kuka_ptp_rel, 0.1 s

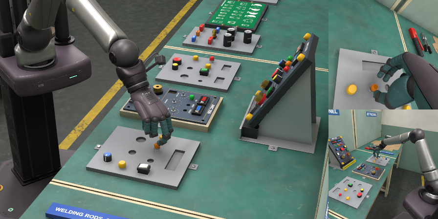R joints -2 41 3 72 -1 30 -3, 721 68 58, 0 0 -100, 99 12 0, 25, tips 15 27 125, 24 67 125, 7 66 125, -10 40 66, -22 39 60. Torso joints 520. Base. Camera 1744 -599 870, -71 48 -51, 56 83 0

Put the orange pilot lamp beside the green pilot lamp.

PTP_REL {A1 0.06, A2 0.51, A3 0.02, A4 0.35, A5 0.00, A6 -0.85, A7 -0.07}
GRIP(25.1)
